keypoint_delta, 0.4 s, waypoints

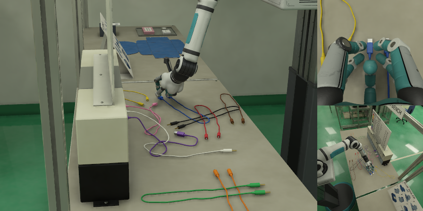R 24 676 1979, -35 65 67, 77 61 -19, 28, tips 0 -25 147, 23 -8 147, 12 16 147, 13 -17 93, -19 -7 146. Base. Camera 716, 0 35 94, 100 0 0

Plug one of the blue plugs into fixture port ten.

R494523513503503498496497500t500500500i500500500m501500500r500500500l500500500 B500500500
